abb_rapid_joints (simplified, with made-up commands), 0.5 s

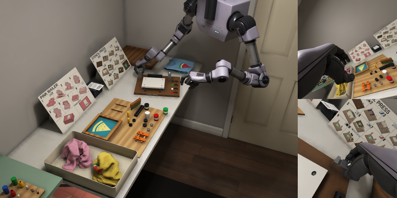R joints -30 33 78 -13 -26 76, 247 -564 64, 1 1 -100, 73 -68 0, 22, tips 15 28 124, 22 65 125, 5 65 125, -12 43 56, -28 40 50. L joints -9 30 136 64 -57 -25, 434 181 411, 35 -41 -84, -54 65 -54, 40, tips 15 -19 124, 23 -74 126, 5 -74 125, -11 -40 66, -27 -38 59. Torso joints 763. Base. Camera 1562 1303 1450, -49 -65 -59, -80 60 1
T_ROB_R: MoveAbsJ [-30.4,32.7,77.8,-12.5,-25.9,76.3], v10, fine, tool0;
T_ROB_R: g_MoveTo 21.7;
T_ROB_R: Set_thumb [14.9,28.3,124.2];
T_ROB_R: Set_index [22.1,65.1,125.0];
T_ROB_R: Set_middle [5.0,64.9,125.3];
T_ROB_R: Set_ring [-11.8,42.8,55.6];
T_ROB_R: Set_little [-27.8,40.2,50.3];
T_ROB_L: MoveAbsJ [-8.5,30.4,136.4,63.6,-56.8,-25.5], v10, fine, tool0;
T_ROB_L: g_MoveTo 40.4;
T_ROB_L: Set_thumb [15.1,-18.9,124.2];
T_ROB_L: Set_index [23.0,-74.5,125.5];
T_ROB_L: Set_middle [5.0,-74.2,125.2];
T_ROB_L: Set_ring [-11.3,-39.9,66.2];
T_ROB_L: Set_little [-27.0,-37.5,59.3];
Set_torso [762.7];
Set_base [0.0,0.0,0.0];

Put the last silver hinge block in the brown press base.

T_ROB_R: MoveAbsJ [-30.4,32.6,77.9,-12.6,-26.0,76.3], v10, fine, tool0;
T_ROB_R: g_MoveTo 33.3;
T_ROB_R: Set_thumb [14.6,22.6,123.9];
T_ROB_R: Set_index [22.2,71.5,125.1];
T_ROB_R: Set_middle [5.0,70.2,125.4];
T_ROB_R: Set_ring [-11.8,41.8,60.6];
T_ROB_R: Set_little [-26.8,37.2,55.3];
T_ROB_L: g_MoveTo 40.0;
T_ROB_L: Set_thumb [15.2,-19.7,124.5];
T_ROB_L: Set_index [23.4,-73.8,125.6];
T_ROB_L: Set_middle [5.0,-74.0,125.2];
T_ROB_L: Set_ring [-11.5,-40.2,66.0];
T_ROB_L: Set_little [-27.3,-37.7,59.0];
Set_base [0.1,0.1,0.0];
